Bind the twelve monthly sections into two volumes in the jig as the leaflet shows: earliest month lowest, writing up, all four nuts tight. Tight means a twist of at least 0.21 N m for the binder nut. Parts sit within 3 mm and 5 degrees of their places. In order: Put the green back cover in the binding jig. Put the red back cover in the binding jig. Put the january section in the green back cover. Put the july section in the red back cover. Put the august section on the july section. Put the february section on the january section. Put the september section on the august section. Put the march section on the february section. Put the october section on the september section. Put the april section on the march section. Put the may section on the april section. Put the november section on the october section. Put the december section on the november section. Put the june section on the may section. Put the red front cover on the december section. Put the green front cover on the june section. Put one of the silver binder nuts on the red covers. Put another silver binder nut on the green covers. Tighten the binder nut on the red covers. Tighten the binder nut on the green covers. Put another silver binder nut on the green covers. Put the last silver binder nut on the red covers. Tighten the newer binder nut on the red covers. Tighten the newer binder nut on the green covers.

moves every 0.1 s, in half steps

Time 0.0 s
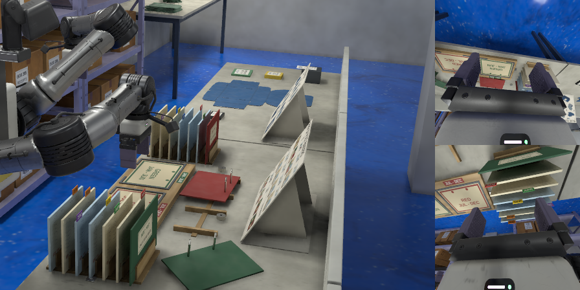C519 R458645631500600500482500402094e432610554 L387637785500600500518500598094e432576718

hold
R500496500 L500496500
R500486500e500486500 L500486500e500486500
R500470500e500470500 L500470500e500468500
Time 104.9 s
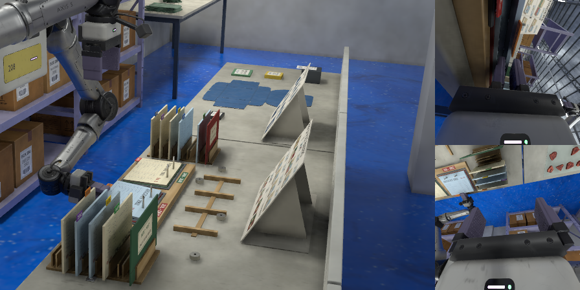C519 R445582591500600500481500402094e390559535 L429700700598510482510401498013e409654775

L465480505500502502500
L471466506500502506512
L494458500501506512500
L521456492503510518500
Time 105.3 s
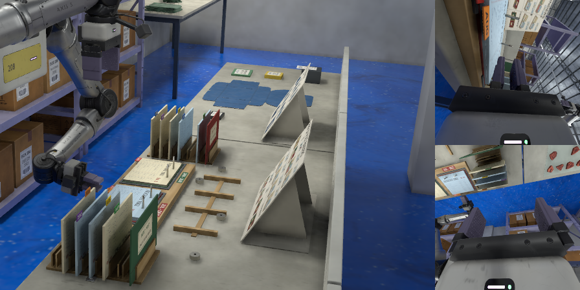C519 R444582591500600500481500402094e390559535 L425693700596517478517401498019e408652778

L549458484502514524500e550460528
L566462479502516530500e562452527
L572466477500518532500e562446525
L570466477499518534500e558442522
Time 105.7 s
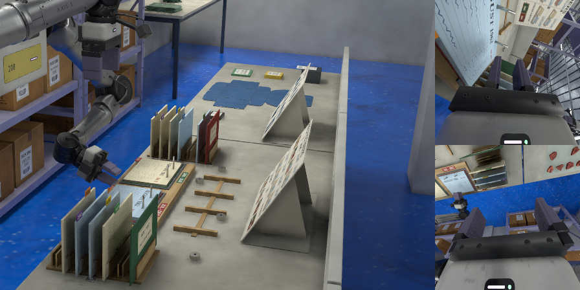C519 R445582591500600500481500402094e390559535 L439685696587537467538408494025e420643784

L566466475499516534500e557444516
L560466470499514534500e556446508
L543464463501512534500e553456494
L524464454503510534500e552466478
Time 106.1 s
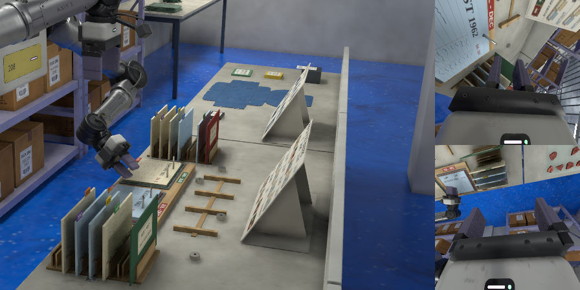C519 R445582592500600500481500402094e390559535 L450677689571558460559420489025e432631786

L502464442505508535500e551480458
L489462433505506537500e553488440
L479462430507504537500e551492430
L477462430509504537500e550490422
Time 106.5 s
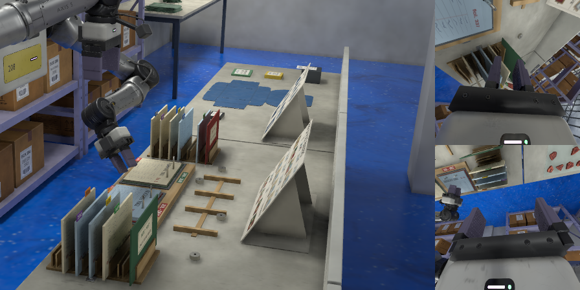C519 R445582591500600500481500402094e390559535 L447669675552576460577439483025e443628775

L475462428509504537500e546488417
L475462428509504537500
L472466426511502535500
L466470423516500531500
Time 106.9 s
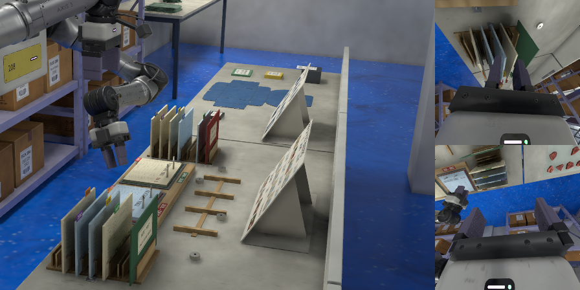C519 R445582592500600500481500402094e390559535 L442661659529589466590462478025e452626756

L460480419520496528500
L454488416524492526500
L450494414526490524500
L448496412526490522500
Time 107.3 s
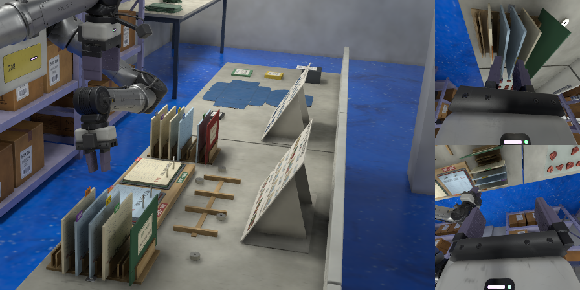C519 R445582591500600500481500402094e390559535 L434659643514597481596482478025e454627728

L452504418525492520500
L457514431523494518500
L468530449517494513500
L478544466509496509500
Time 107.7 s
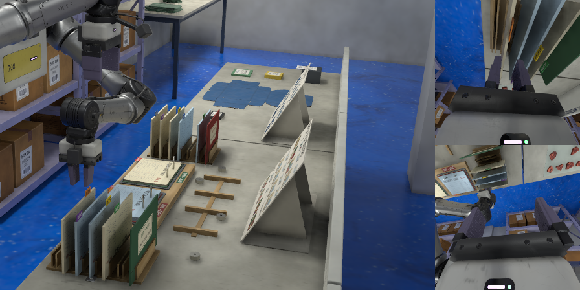C519 R445582591500600500481500402094e390559535 L425663627501600499598499482025e447628707

L489558483504498504500
L496564496
L500558500
L502548502
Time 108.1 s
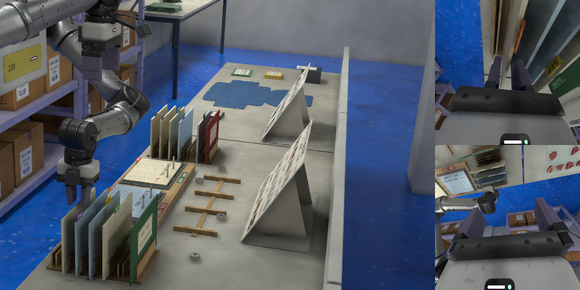C519 R445582592500600500481500402094e390559535 L424676626500600500598500483025e443633705

L502532500
L500520500
hold
L500502500
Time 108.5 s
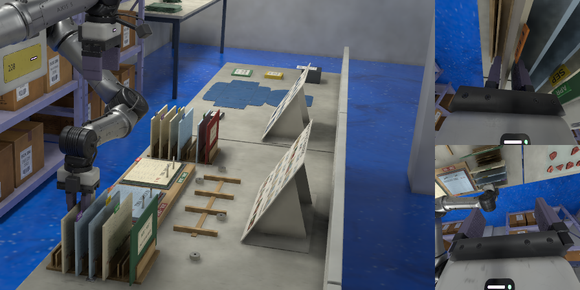C519 R445582591500600500481500402094e390559535 L424680626500600500598500483025e442635706

hold
hold
L500500500500500500475
hold
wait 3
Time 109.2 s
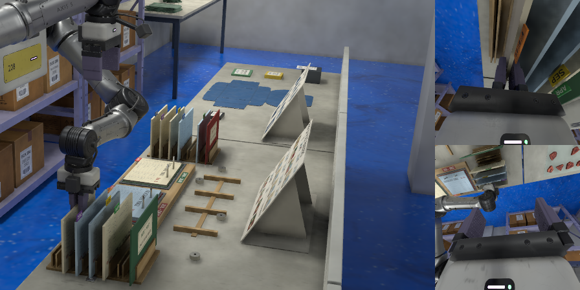C519 R445582591500600500481500402094e390559535 L424680626500600500598500483006e442635706

hold
hold
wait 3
L500490500
L500476500e512486497
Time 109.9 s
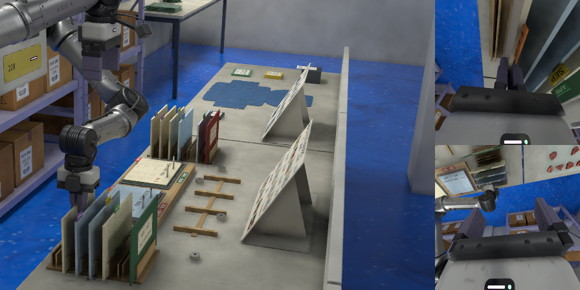C519 R445582591500600500481500402094e390559535 L424678626500600499598500483006e442634706

L502456506
L503440514
L506428531
L510424549e540464533
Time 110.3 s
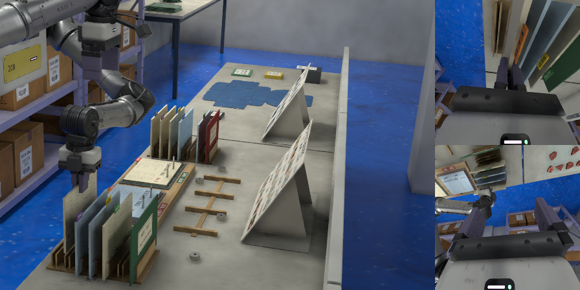C519 R445582591500600500481500402094e390559535 L424665631500600499598500483006e447630708

L515436569e554450552
L520448584500500500500e561438571
L521466596498500502500e547454590
L520480604498500502500e530476605
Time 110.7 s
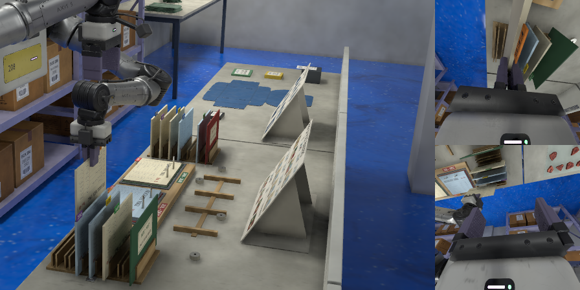C519 R445582591500600500481500402094e390559535 L428655649500600498598500483006e457619722

L518490608498500502500
L520494608498500502500
L524494608496500500500
L526496606496500498500
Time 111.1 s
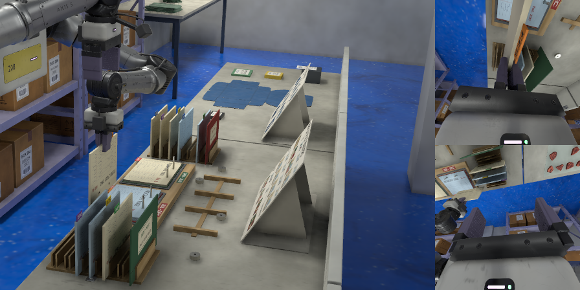C519 R445582591500600500481500402094e390559535 L432654672500600495598499482006e459617748

L533498595496500494500
L542502579495500488500
L557506565492502477500
L568510553490502469500
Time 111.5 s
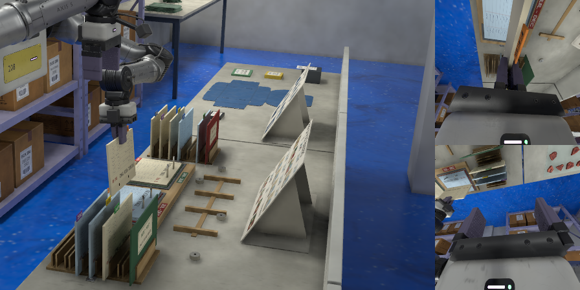C519 R445582591500600500481500402094e390559535 L442655688512599489597486482006e455612771

L575514546491502465500e469490570
L577516540491502463500e465496564
L581520540491500461500
L581522540491500461500
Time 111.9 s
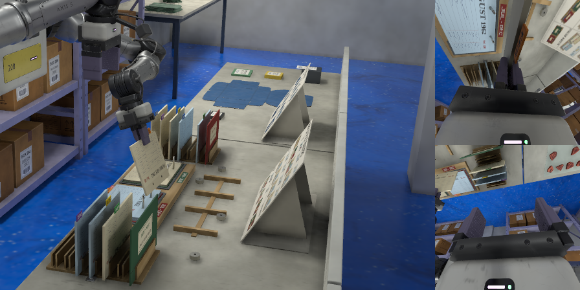C519 R445582591500600500481500402094e390559535 L459658697539591483590459483006e447611785

L583526540491502463500
L581528540491502463500
L575530544491502463500
L559530549491502463500
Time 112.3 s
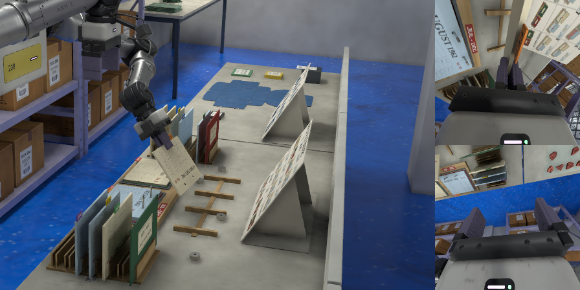C519 R445582591500600500481500402094e390559535 L475664707561576477575435485006e439610795

L530528558493500465500
L501526568494498467500
L472522574496496472500
L452522579496494474500e436492553
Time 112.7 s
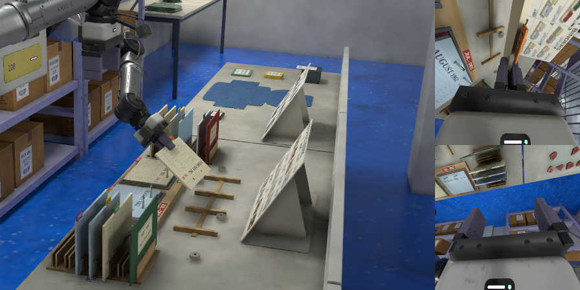C519 R445582591500600500481500402094e390559535 L474670722577559476558420488006e426611806

L446520580496494476500
L446520580498494476500
L448522580498494476500
L450524580498496474500
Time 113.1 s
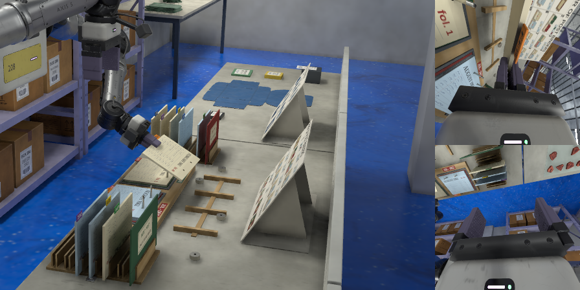C519 R445582591500600500481500402094e390559535 L462674739587544478543410492006e413609815

L449524584496496474500
L449524584496494474500
L449524584496494474500
L452526579498494474500
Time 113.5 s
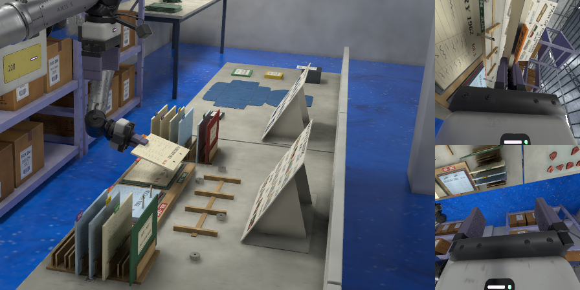C519 R445582591500600500481500402094e390559535 L450680757595526481526403496006e404607820

L461528565498494476500
L472530546498496480500
L486530525497498486500e503528488
L495526512497498490500
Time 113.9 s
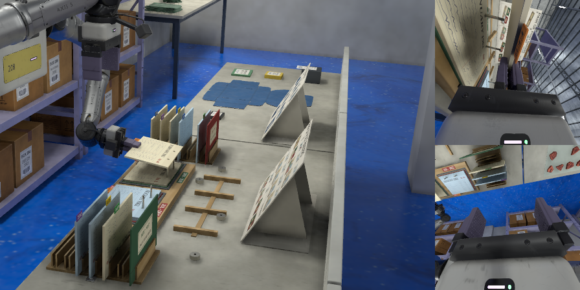C519 R445582591500600500481500402094e390559535 L445686765598513482513401498006e401611819

L500518502499500492500
L500510500500500496500
L500504500
hold
